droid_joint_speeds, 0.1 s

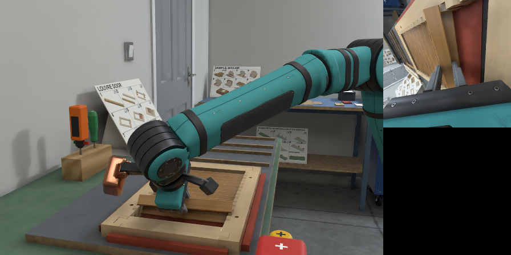R joints -31 25 84 -33 102 42, 741 269 61, -13 -69 -71, 10 70 -70, 25. Camera 662 1038 387, 8 -98 -20, -100 -8 0

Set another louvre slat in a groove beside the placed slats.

[-0.02, 0.03, -0.02, 0.02, 0.00, 0.08, 1.00]
